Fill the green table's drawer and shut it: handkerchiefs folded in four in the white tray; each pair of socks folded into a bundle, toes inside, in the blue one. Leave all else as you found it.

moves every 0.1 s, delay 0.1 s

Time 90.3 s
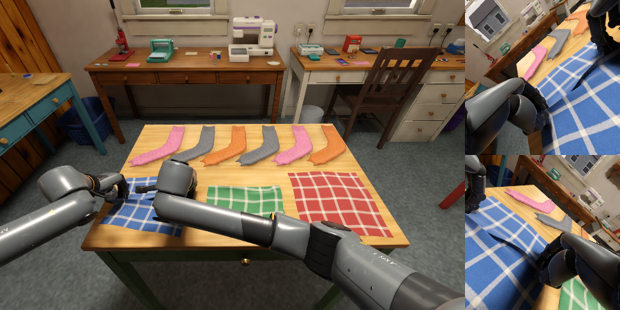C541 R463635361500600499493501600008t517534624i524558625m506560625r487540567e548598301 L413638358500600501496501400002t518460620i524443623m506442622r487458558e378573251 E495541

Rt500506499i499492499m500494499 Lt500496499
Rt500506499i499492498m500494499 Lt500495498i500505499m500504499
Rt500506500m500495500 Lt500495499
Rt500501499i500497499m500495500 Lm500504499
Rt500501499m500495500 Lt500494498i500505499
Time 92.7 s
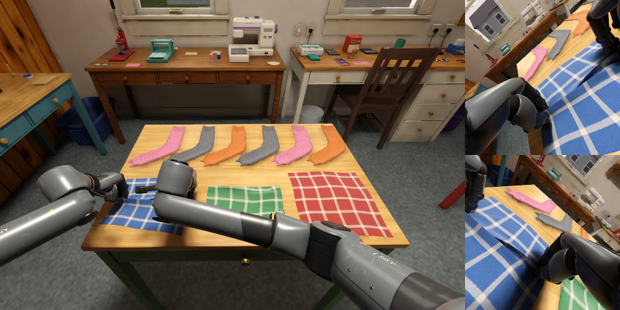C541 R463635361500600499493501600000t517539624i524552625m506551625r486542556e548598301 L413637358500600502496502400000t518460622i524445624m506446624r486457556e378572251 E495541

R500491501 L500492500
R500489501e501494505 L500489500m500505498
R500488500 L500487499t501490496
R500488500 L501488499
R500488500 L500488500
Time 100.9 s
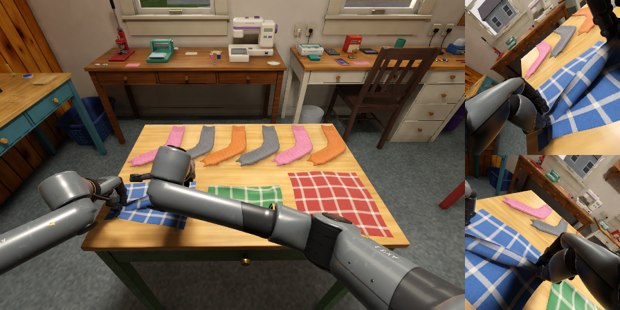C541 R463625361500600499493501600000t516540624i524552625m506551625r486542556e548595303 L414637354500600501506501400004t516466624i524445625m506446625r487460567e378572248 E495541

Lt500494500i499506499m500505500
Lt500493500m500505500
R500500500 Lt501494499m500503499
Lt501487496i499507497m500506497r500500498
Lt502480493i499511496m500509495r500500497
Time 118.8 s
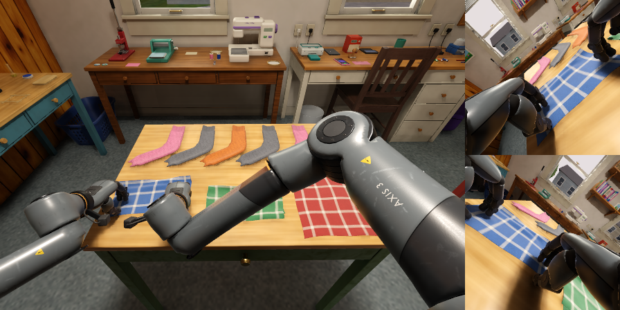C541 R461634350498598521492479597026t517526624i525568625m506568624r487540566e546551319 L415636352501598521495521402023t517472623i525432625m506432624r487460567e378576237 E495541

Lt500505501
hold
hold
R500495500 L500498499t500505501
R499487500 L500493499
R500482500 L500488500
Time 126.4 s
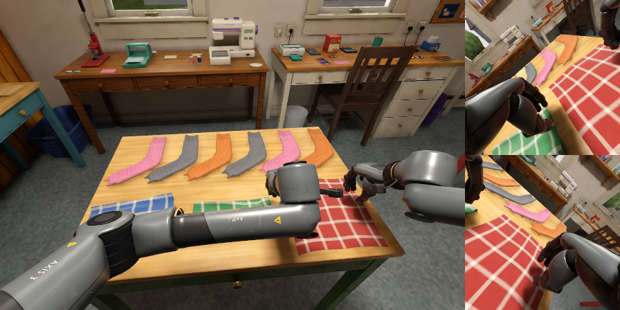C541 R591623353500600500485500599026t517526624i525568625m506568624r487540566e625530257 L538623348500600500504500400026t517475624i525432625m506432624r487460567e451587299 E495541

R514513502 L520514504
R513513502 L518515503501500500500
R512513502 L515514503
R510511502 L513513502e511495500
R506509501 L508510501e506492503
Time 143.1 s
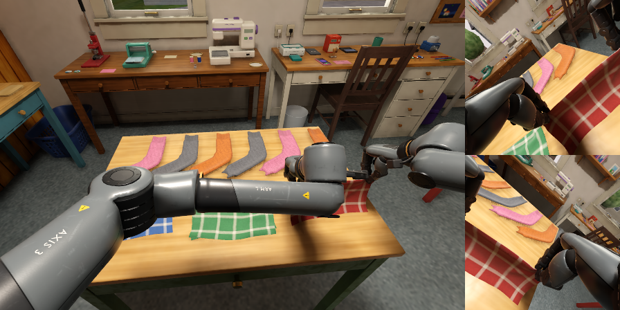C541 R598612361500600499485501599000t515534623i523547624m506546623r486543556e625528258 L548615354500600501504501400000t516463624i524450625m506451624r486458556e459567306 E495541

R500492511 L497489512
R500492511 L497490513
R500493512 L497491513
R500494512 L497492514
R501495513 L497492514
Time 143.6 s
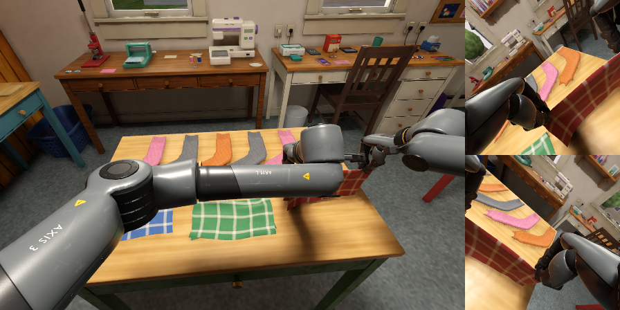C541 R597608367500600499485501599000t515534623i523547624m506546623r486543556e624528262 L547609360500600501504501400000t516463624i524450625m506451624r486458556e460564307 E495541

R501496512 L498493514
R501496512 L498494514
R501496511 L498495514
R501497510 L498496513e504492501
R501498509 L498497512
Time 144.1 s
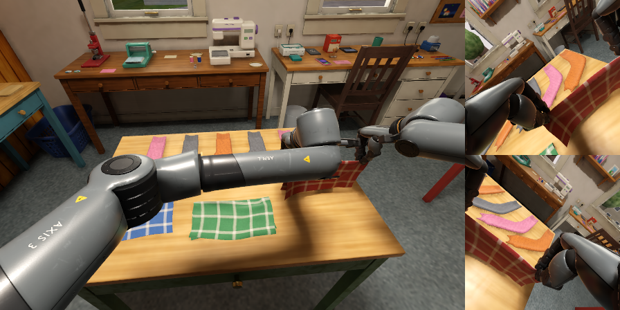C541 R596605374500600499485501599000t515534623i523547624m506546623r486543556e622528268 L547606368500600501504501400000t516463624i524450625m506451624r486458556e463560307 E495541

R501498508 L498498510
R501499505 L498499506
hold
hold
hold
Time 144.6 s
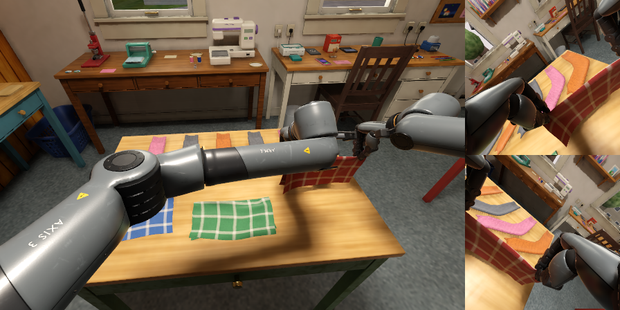C541 R596604377500600499485501599000t515534623i523547624m506546623r486543556e621528270 L546605372500600501504501400000t516463624i524450625m506451624r486458556e464560307 E495541

hold
hold
hold
hold
hold
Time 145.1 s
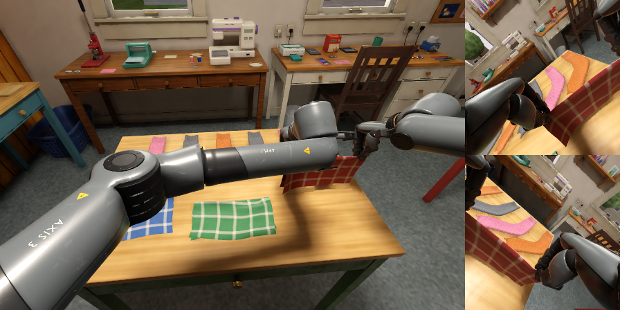C541 R596604377500600499485501599000t515534623i523547624m506546623r486543556e621528270 L546605372500600501504501400000t516463624i524450625m506451624r486458556e464560307 E495541

hold
hold
hold
hold
hold
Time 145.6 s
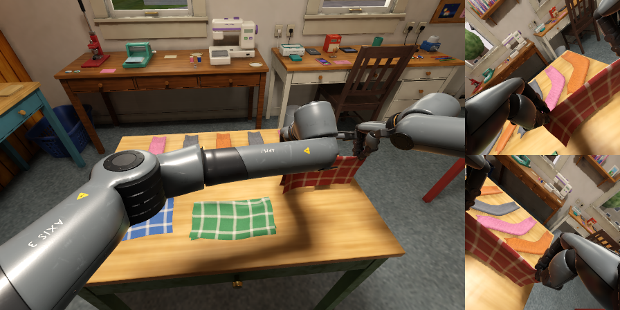C541 R596604377500600499485501599000t515534623i523547624m506546623r486543556e621528270 L546605372500600501504501400000t516463624i524450625m506451624r486458556e464560307 E495541

hold
hold
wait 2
Re502505498
R502501499500501500500
Re504509496
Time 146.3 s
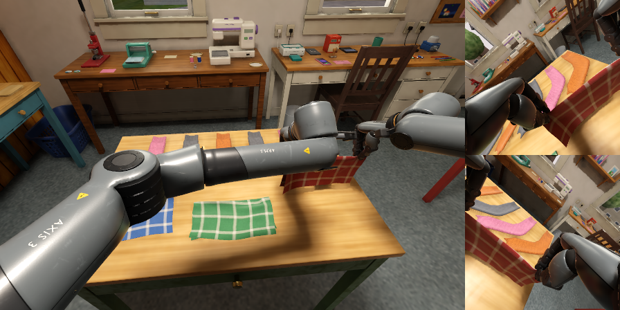C541 R596605376500600499485501599000t515534623i523547624m506546623r486543556e622529270 L546605372500600501504501400000t516463624i524450625m506451624r486458556e464559307 E495541

hold
Re503509498
Re503510498
Re503510498
Re503510497
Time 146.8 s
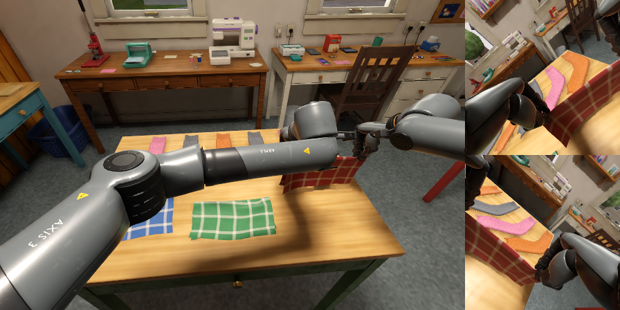C541 R596605377500600499486501599000t515534623i523547624m506546623r486543556e623533269 L546605372500600501504501400000t516463624i524450625m506451624r486458556e464560307 E495541

Re503511497
Re503511497
Re503511497
Re503513497
R502501500e503513496
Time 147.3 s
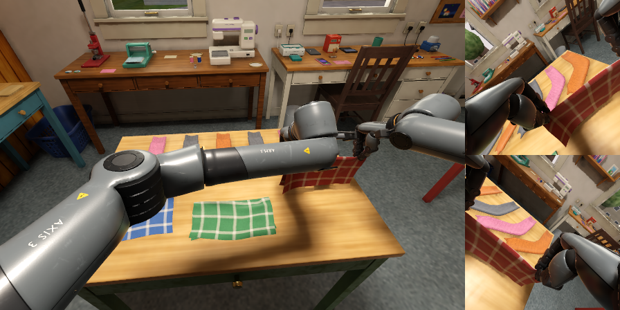C541 R596605377500600500485500599000t515534623i523547624m506546623r486543556e625540267 L546605372500600501504501400000t516463624i524450625m506451624r486458556e464560307 E495541

Re503516497
Re503519497
R503501499e502521498
Re502523497
Re501528498 Le499502500
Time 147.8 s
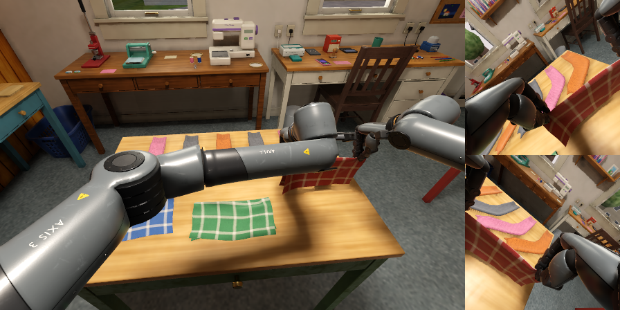C541 R596605377500600500485500599000t515534623i523547624m506546623r486543556e626550266 L546605372500600501504501400000t516463624i524450625m506451624r486458556e464560307 E495541

Re499533499
R503501499e497536499
Re494539501
R504503498e494533499 L499501499
R504505496e498516495 L499503497
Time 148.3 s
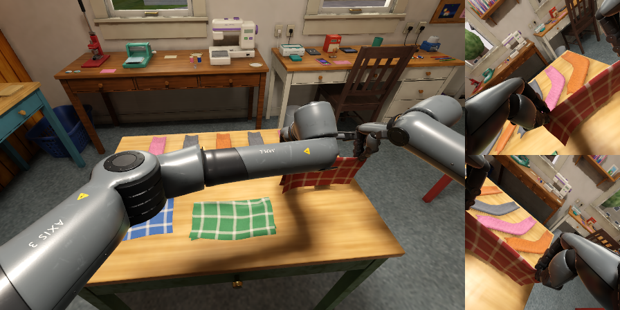C541 R596605376500600500485500599000t515534623i523547624m506546623r486543556e624568266 L546605371500600501504501400000t516463624i524450625m506451624r486458556e464560307 E495541

R503505494501501500500e501505492 L499505494501500500500
R503506492502501500500 L499507492502500500500
R503507491502500499500 L498508492502500500500
R503508490502500499500 L498508491502500500500
R503508490502500500500 L499508490502500501500
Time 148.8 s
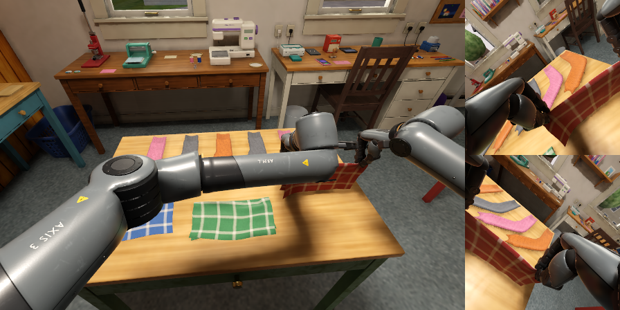C541 R596608373500600502485498599000t516534623i523547624m506546623r486543556e625570262 L547608368501600503504503400000t516463624i524450625m506451624r486458556e462562307 E495541

R503509489502500500500 L499510489502500501500
R503509488502500500500 L499510489502500501500
R503510487502500500500 L499510489502500500500
R504510487503500500500 L499511488502500500500
R504510487503500500500 L499511487502500500500
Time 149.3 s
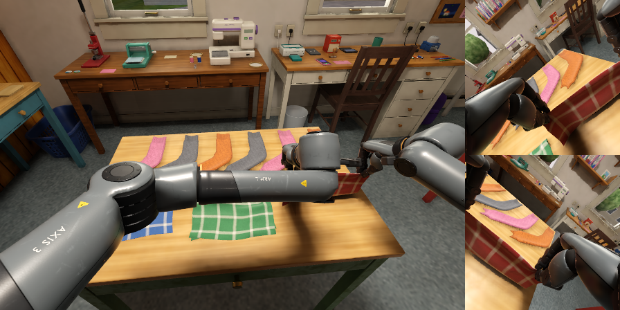C541 R597613366498600507485493599000t516534623i523547624m506546623r486543556e626571252 L548613361500600508504508400000t516463624i524450625m506451624r486458556e460566306 E495541

R504511486503500499500 L499511486503500501500
R503511485503500499500 L499512486503500501500
R504511485503500500500 L499512486502500501500
R504511486502500500500 L499512486502500500500e497504500
R504512486503500500500 L499511486503499500500
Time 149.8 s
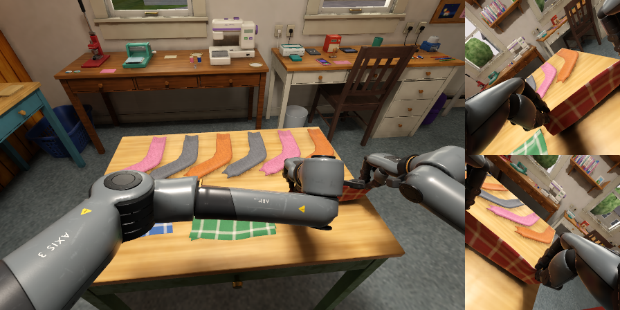C541 R598618359498599512485488598000t516533623i523547624m506545623r486543556e626575242 L548619354500599512504512401000t516463624i524450625m506451624r486458556e459569306 E495541

R504512485504500500500 L499511486504499501500
R504512484504501500500 L499512485504500501500
R504511484504501500500 L499512485504500501500
R504511485504500500500 L499512485504500500500
R504511486504500500500 L499511486504500500500
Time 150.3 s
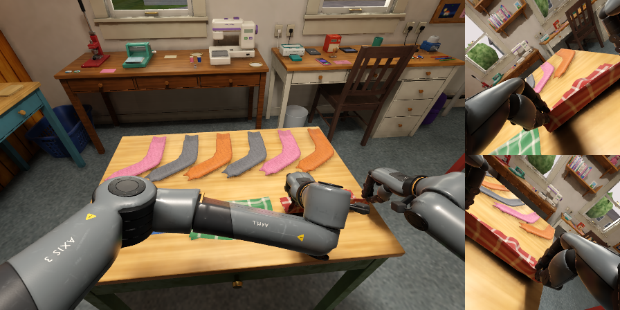C541 R598624352496598519486480597000t516533623i523547624m506545623r486543556e623580231 L549624347500598520504520402000t516463624i524450625m506451624r486458556e459573304 E495541

R505511486504500499500 L499511486504500501500
R504510485504500499500 L499511487504500501500
R504510486504500500500 L498511487504500501500
R504510487504500500500 L498510487504500501500
R504509488504500500500 L499509488504500500500e502501499
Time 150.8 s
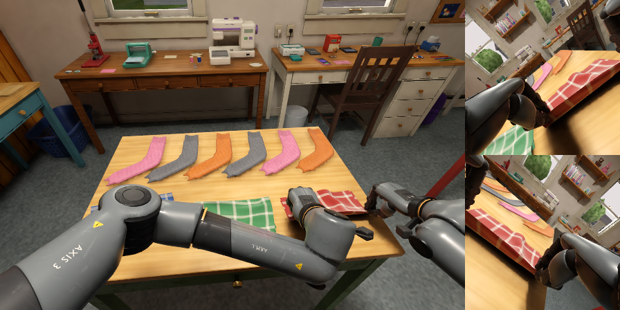C541 R599629345496596527486473595000t516533623i523547624m506545623r486543556e619583220 L549629340499596527504527404000t516463624i524450625m506452624r486458556e460576303 E495541

R504509488503500500500 L499509489503500500500e502501499
R504508488503500499500 L499508490503500501500
R504507489503500499500 L498509490503500501500
R504506490503500500500 L498508491503500501500
R504506492502500500500 L498507492
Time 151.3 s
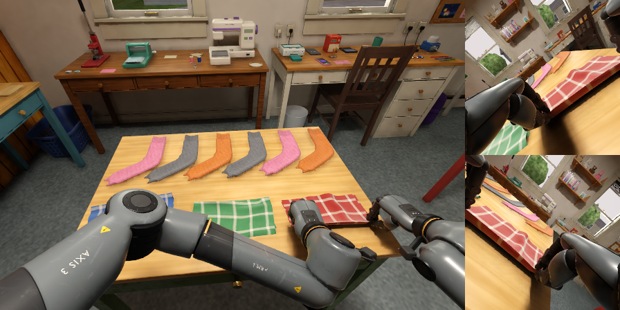C541 R599632340495595532486468594000t516533623i523547624m506545623r486543556e616585214 L550633335499595532504532405000t516463624i524450625m506452624r486458556e461577302 E495541

R504505494 L498505495502499501500
hold
R503501499501500499500
L497501500
hold
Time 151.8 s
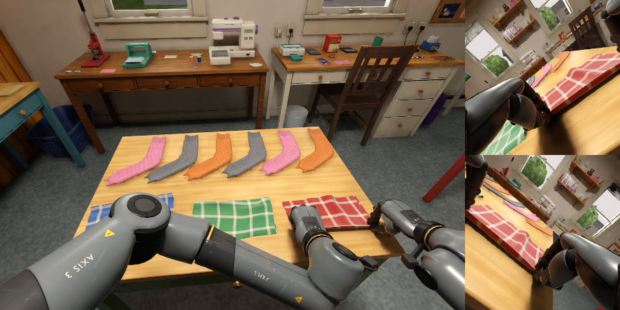C541 R599634338495594534486466593000t516533623i523547624m506545623r486543556e614586211 L550634333499594534504534406000t516463624i524450625m506452624r486458556e462579301 E495541

Rt503519494i499493497m500495497r500500501 Lt503479492i499510496m500507496
Rt502509497i500502500m500505499r500499504 Lt502490496i500500499m500497498r500501504
Rt501498500i501514502m500517501r500500506 Lt501504499i501488501m500486500r500503507
Rt501493500i502518500m500520501r500498508 Lt500511499i501484500m500483500r500502507
Rt499489501i502518500m500517501r500498507 Lt500513500i502483500m500484501r500501506
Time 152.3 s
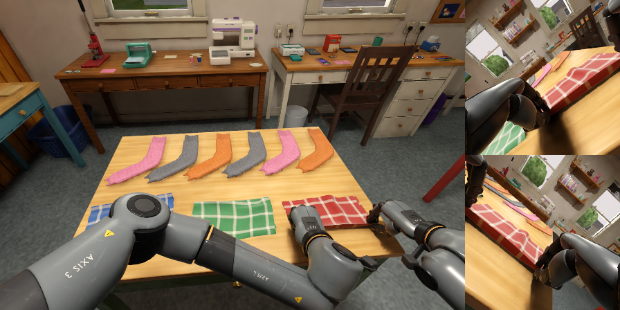C541 R600634338495594534486466593009t517533623i524558625m506559624r487542562e614585211 L549634333498594534504534406009t517465623i525441625m506440624r487460563e462579301 E495541

Rt500493501i501510500m500508501r500499504 Lt500509500i501492499m500492500r500500504
Ri500503500r500500502 Lt500503500m500498500
hold
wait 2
R500500500499500500500 L500500500499500500500
R500500500497500500500t500498500 L500500500497500499500
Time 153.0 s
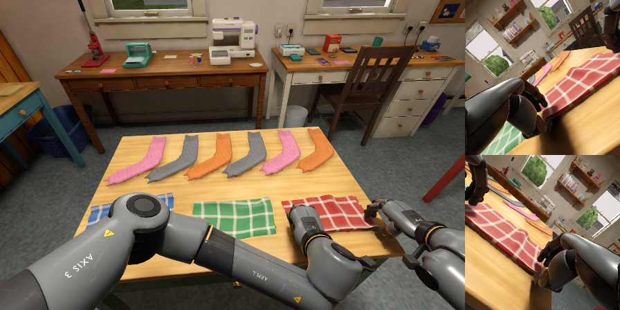C541 R600634338495594533486466593023t517527623i525567625m506568625r487540567e615585211 L550634333498594534504534406025t517474623i525433624m506433624r487460566e462579301 E495541

R500500500496500500500 L500500500496500499500
R499500500495501500500 L500499500495500500500
R499500499494501499500 L500499498494500500500
R500499497494500499500e509488507 L500500497493500500500
R500499496493499499500 L501500496493501500500
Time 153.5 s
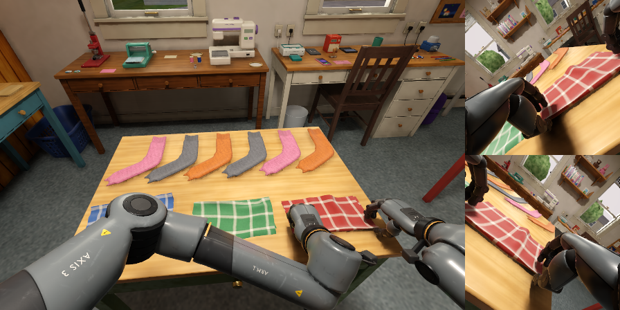C541 R600634337497597525486475596025t517526623i525567625m506568625r487540567e618581214 L550634332499597526504526403025t517474623i525433624m506433624r487460566e460579301 E495541

R500500496493500499500t500501500 L501499495493501499500
R500500494492500499500 L501500493492500499500
R500499491492500499500 L501500491492500500500
R500499488492500499500 L501500488492500500500
R501500487493500499500 L501500486492500500500e500501499
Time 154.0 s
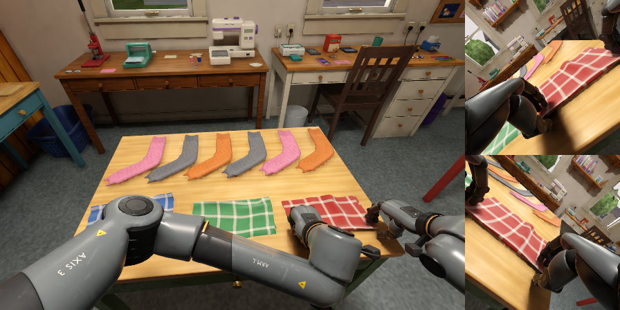C541 R601634333498599512486487598024t517527623i525567625m506568625r487540567e621575216 L550634329500599513504513401025t517474623i525433624m506433624r487460566e460580301 E495541

R501498488494500499500 L501498488494500500500e500499500
R500494491496500500500 L501494492496500500500
R500491494497500500500 L500490494497500500500
R500486497497500500500 L500487496498500500500
R500485498497500499500 L500485498498500500500
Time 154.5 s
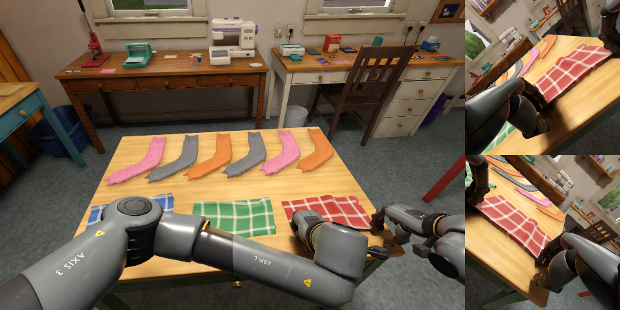C541 R601632328500600503486497599024t517527623i525567625m506568625r487540567e623569215 L551632323500600502504502400025t517474623i525433624m506433624r487460566e459580301 E495541

R500485499 L500485498498500500500
R500488499499500500500 L500488499
hold
hold
hold
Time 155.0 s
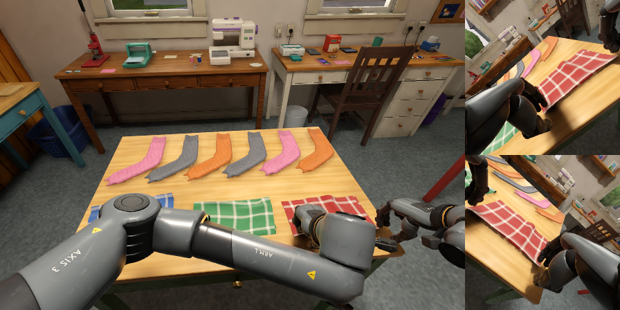C541 R601626327500600500486500599024t517527623i525567625m506568625r487540567e624567215 L551626322500600500504500400025t517474623i525433624m506433624r487460566e459579302 E495541

hold
Re498507500
Re492524497
Re486538496
R500500499e481544498
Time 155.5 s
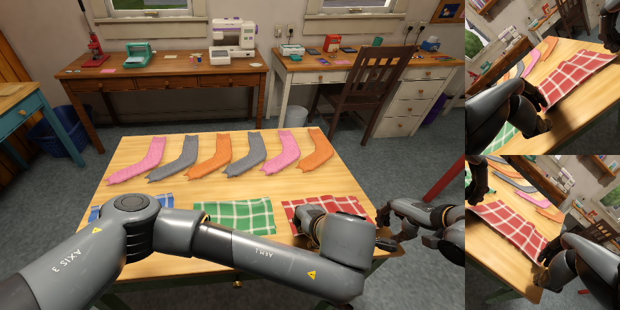C541 R601626327500600500486500599024t517527623i525567625m506568625r487540567e620576214 L551626322500600500504500400025t517474623i525433624m506433624r487460566e459579302 E495541

Re478544500
R499501499499500500500e476543503
Re474541506
R500501500e471539509
Re469538511
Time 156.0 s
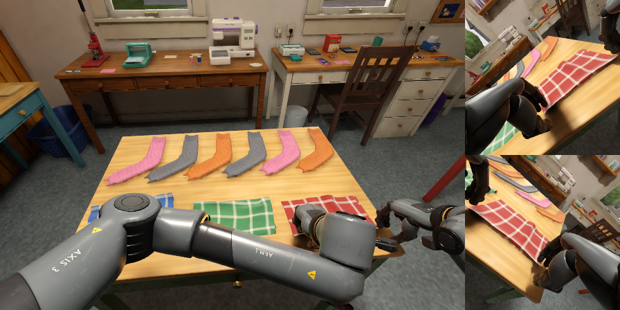C541 R601626327500600500485500599024t517527623i525567625m506568625r487540567e610594215 L551626322500600500504500400025t517474623i525433624m506433624r487460566e459579302 E495541

R500501499e468535514
R497499500m500499500e472528514 L497499500t500498500i500502500m500502500
R491496502t500506499i500497499m500496499r500500499e485515511 L492496502t500497500i500501500m500501500
R486493504t500500501i500499500m500499500r500499500e496505509 L486494503t500500501i500500501
R483491505t501507499i500496500m500496499r500500499 L483493503t500499500i500501500m500501500
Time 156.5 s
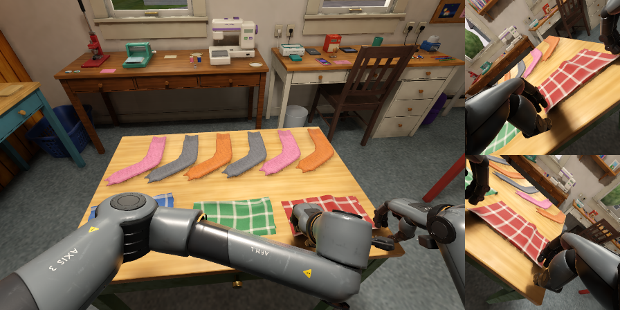C541 R599625327500600500485500599020t517529623i525566624m506565624r487540566e596610221 L548625323500600500504500400022t517472623i525434624m506434624r487460566e458579302 E495541

R481491506t500499500i500501500m500500501r500500501 L481493504t501492498i500505499m500504499r500499498
R480491506t500499500i500499500m500500501 L480492504t500498499i500502499m500500501r500499500
R479491506i500501500m500501500 L478492504t500493498i500504499m500502499r500500499e479495503
R477492505 L477492504t499504502i500498501m500499501r500500501
R475494505 L476493504t500503501
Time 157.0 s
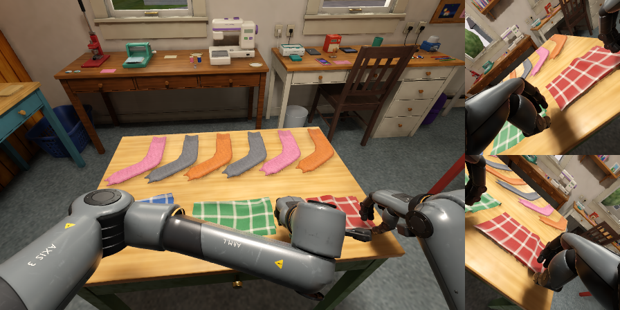C541 R587620330500600500486500599020t517529623i525565624m506565625r487540567e596611226 L536621325500600500504500400014t517467622i525437624m506436624r487460566e445578303 E495541

R474496505 L475495504r500500501
R473499504 L473497503t500502500
R472500504500499501500 L472498502
R470500504 L471499502499499500500e473497496
R469500504500499500500 L470500502
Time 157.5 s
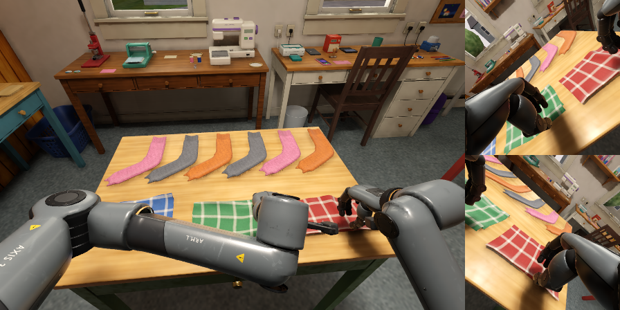C541 R573619333500600500485500599020t517529624i525565624m506565624r487540567e595613232 L522619327501600500504500400020t517471623i525435625m506435625r487460567e431577302 E495541

R468500503 L469501502500499501500
R467500503500499500500 L468500501
R466500503 L467500500500499500500
R465501503500499500500 L466500500500499500500e468494487
R464501502e485509517 L465500500e468492486
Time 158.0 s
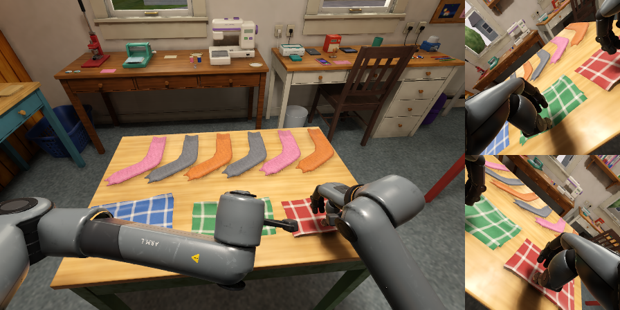C541 R555619334500600500484500599020t517529624i525565624m506565624r487540567e593615239 L504619327500600500506500400020t517472623i525435625m506435625r487460567e414576296 E495541

R464500502500499500500e483510517 L465500500500499500500e468492483
R463500502500498500500 L465500500e467492480
R463501502 L464501500500499500500e469491478
R463501502499499501500 L464501499500499501500e469489476
R462500501 L464500499e470488474
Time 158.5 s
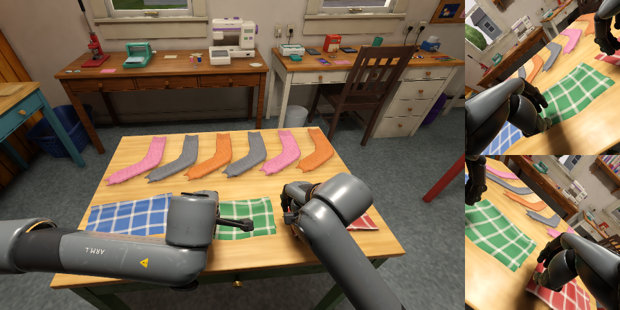C541 R535619335500600500482500598020t517529624i525565624m506565624r487540567e585619249 L485620327500600500508500400020t517472623i525435625m506435625r487460567e396571285 E495541

R461500501500499500500 L463500499500499500500e472485472
R461501501 L463501499500498500500e473488469
R463501501500499500500 L466500499500499500500e478511461
R468501500500499501500 L471500499e488539455
R472500500500499501500 L472501499e496549452
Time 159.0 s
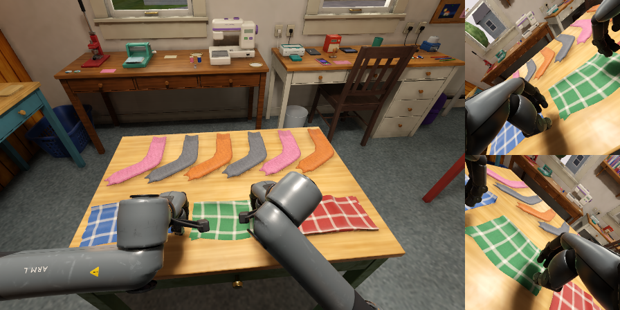C541 R517620335501600500480501598020t517529624i525565624m506565624r487540567e577620258 L468620327500600500509500400020t517472623i525435625m506435625r487460567e385569271 E495541

R471500501 L471501500501499501500e502544453
R467501501500499500500 L468501500e504537454
R464501501 L465502499e505528455
R463501500500499500500 L465502499500499500500e502516461
R464501500e485495518 L466501499e497501468
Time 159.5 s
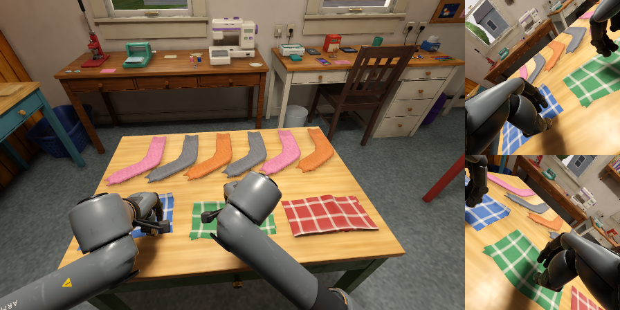C541 R498620335501600500479501598020t517529624i525565624m506565624r487540567e565620267 L449620326501600500510500401020t517472623i525435625m506435625r487460567e385590241 E495541

R466501501500498501500e492491524 L468501499500499501500
R467501501e492490524 L469501500
R467501501e491489525 L470501501501498501500
R468501501e493486528 L470501500
R469500501500499500500e495483529 L471502500500499500500
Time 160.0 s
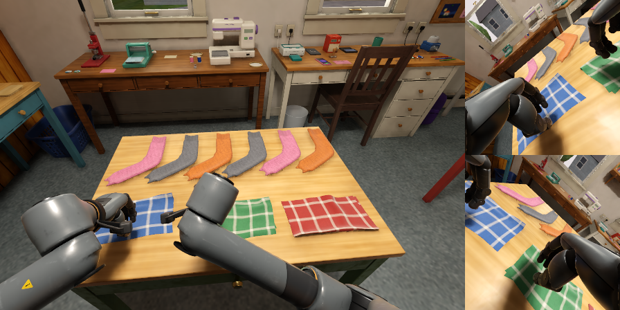C541 R480621336500600500477500597020t517529624i525565624m506565624r487540567e560614281 L432621326500600501513501401020t517472623i525435625m506435625r487460567e381584228 E495541

R471501501e493483527 L473502501
R472501501500499501500e491484523 L474501501
R474502501e490486520 L475502501500499500500
R475504500e489486517 L476504501
R476506500e489486516 L477507501
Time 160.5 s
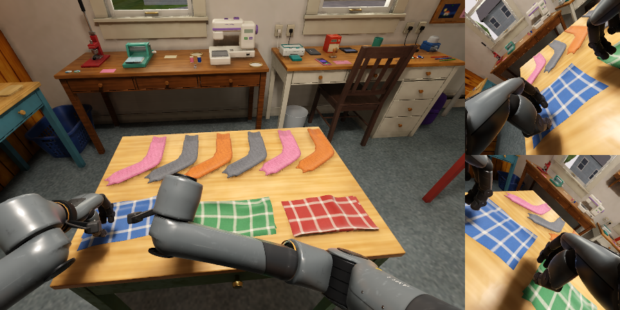C541 R466622336501600500476501597020t517529624i525565624m506565624r487540567e556607291 L419622326500600501514501401020t517472623i525435625m506435625r487460567e380580222 E495541

R477508501e490485515 L479509502
R479509501e490486514 L481510502
R481509501e490489510 L482511502
R483509500e488494504 L483511501
R484508500 L485509501
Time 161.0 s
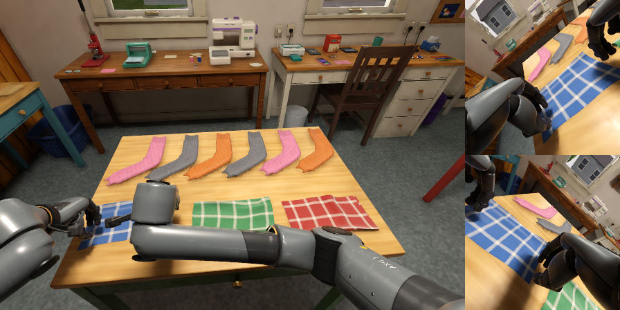C541 R454627336501600500476501597020t517529624i525565624m506565624r487540567e548599299 L407628327500600500514500401020t517472623i525435625m506435625r487460567e380578217 E495541

R488506500 L489506501
hold
R499500500
L501500500
hold
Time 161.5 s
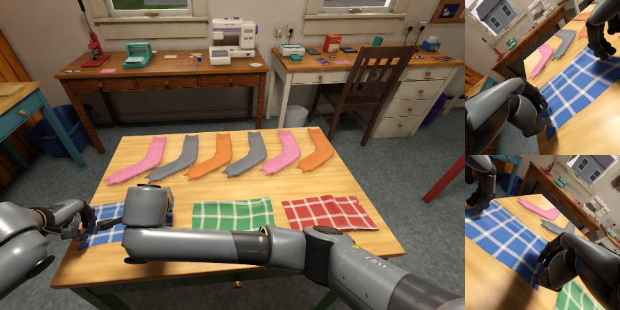C541 R451629336500600500476500597020t517529624i525565624m506565624r487540567e545599299 L404630327500600501514501401020t517472623i525435625m506435625r487460567e380578216 E495541

hold
R500502500 L500502500
R500504500 L501505500
R500506500 L501507499
R500507501 L500508499
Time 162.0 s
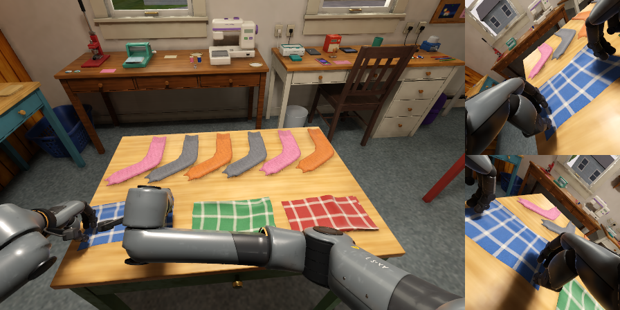C541 R451630336500600500476500597020t517529624i525565624m506565624r487540567e546599298 L404632327500600501514501401020t517472623i525435625m506435625r487460567e380579216 E495541

R500508501 L499509499
R501508500 L500509499
R501508500 L500508499
R500507500 L500508499
R500506500 L500508499
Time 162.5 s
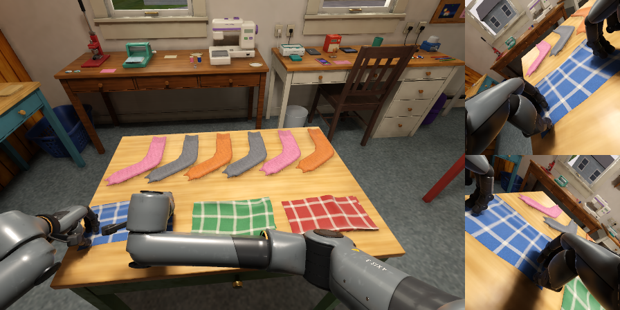C541 R451635337500600500476500597020t517529624i525565624m506565624r487540567e546600298 L404636327500600501514501401020t517472623i525435625m506435625r487460567e381581216 E495541

R500505500 L500506499
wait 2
R500504501 Lm500499500
Rm500501501
Rt500503500i500499501m500499501 Lt500498500i500503500m500503500
Rt500505500i500497501m500496501 Lt500496500i499506500m500505500
Ri500496500 L500504500
